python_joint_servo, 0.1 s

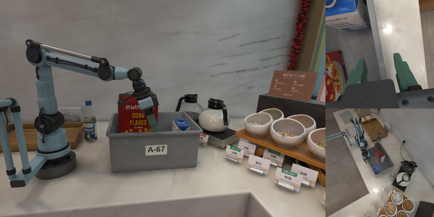R joints 13 0 102 5 71 -13, 408 -74 1108, 34 0 -94, 0 -100 0, 50. Camera 324 -747 1362, 17 95 -26, 99 -16 3
arm.servo_j([0.219, -0.006, 1.774, 0.081, 1.233, -0.234])
arm.gripper.move(0.050)

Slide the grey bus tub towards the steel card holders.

arm.servo_j([0.218, 0.001, 1.782, 0.079, 1.234, -0.232])
